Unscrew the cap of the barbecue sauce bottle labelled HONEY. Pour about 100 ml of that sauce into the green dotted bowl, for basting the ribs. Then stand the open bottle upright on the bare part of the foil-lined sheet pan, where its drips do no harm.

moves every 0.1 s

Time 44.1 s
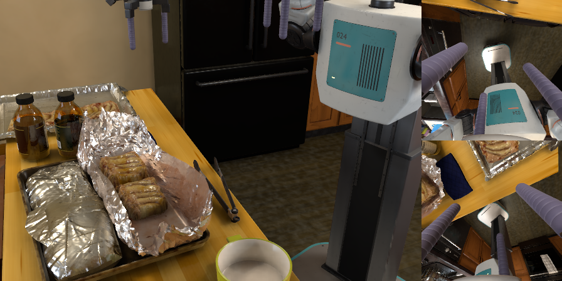C527 R453592592500600500435500576116e547503575 L547562508500600500435500576116e633513463

R502499500500500500460 L502499500
R500499499499499501460
R498499498498498502460
R495500496496496504465
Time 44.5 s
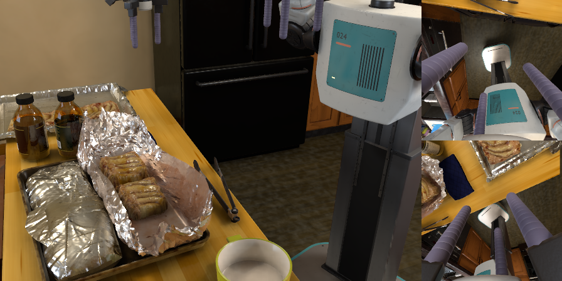C527 R452592591498600498433500574069e547502576 L547562508500600500435500576116e634513463

R491501493494494506500
R488502491492492508500
R486503489490490509500
R484503488489489510500
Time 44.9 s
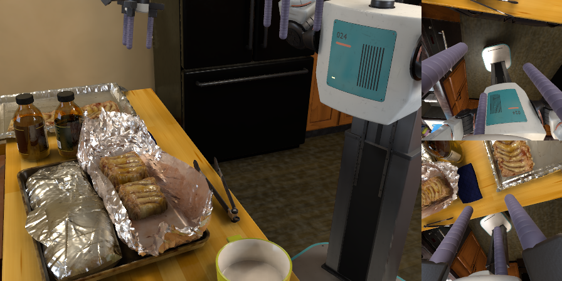C527 R446593586488598484424501565070e547500582 L547562508500600500435500576116e634513463

R483502488489489510500e492496521
R484502488489489510500
R485502487489489510500
R485502487489489511500
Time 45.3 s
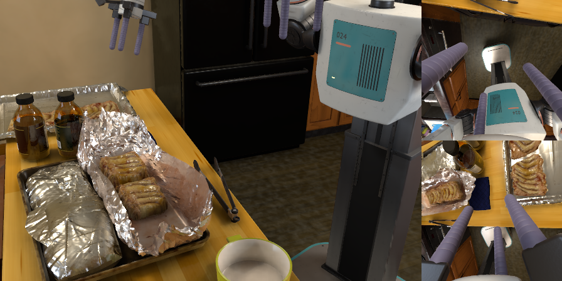C527 R438595581478591465414499551070e543498593 L547562508500600500435500576116e634513463

R485501488489489511500
R485501488489489510500
R485501487489489510500e482506532
R486501487489489510500e481508532
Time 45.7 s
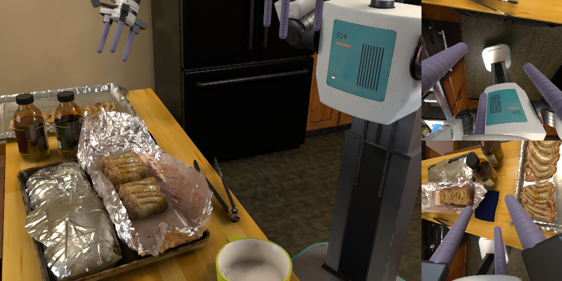C527 R431596575473580446407492536070e537499608 L547562508500600500435500576116e634513463

R486500487489489510500
R486500488489490511500
R486501488489490511500
R487500488489489510500
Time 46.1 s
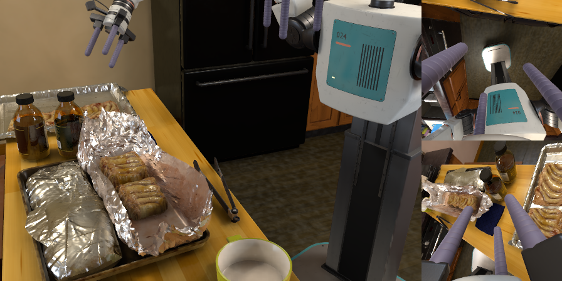C527 R424597570472565430404482522070e528504624 L547562508500600500435500576116e634513463

R487500488489489510500
R487500488489489510500e474528528
R487500488489489510500e473531524
R488500488489489510500e473534522
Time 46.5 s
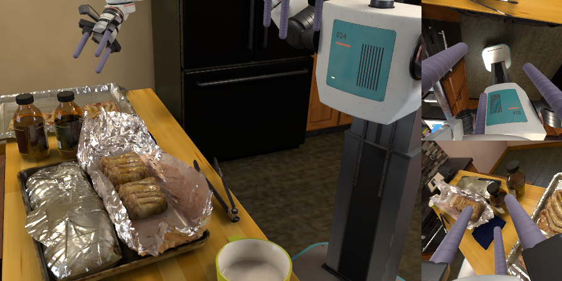C527 R417598564477549416405471509070e517516637 L547562508500600500435500576116e634513463

R488500488489489510500e473536519
R488500489489489510500e473538514
R488500489488489510500e473541510
R489503487489490509500
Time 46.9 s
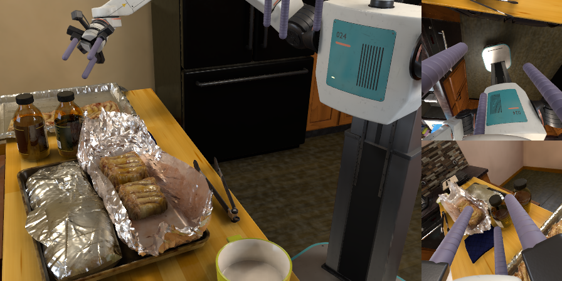C527 R411599559486531406409458499070e506532644 L547562508500600500435500576116e634513463

R490506483491492508500
R494511479494495506500
R497517475497498503500
R499515476
